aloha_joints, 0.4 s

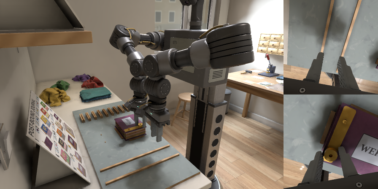R joints 101 -15 -121 94 -56 9 -16, 424 65 896, 0 0 -100, 57 -82 0, 32. L joints 104 38 -114 119 -71 2 -11, 456 266 952, 0 0 -100, 0 -100 0, 29. Torso joints 764. Base. Camera 790 785 1371, -43 -83 -36, -88 47 -1
[1.813, 0.671, -1.997, 2.080, -1.242, 0.036, -0.195, 0.26, 1.769, -0.258, -2.103, 1.638, -0.978, 0.154, -0.283, 0.29, 0.764, 0.000, 0.000, 0.000]

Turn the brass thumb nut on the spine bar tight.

[1.813, 0.672, -1.997, 2.082, -1.242, 0.035, -0.195, 0.26, 1.780, -0.265, -2.120, 1.641, -0.957, 0.161, -1.210, 0.29, 0.764, 0.000, 0.000, 0.000]
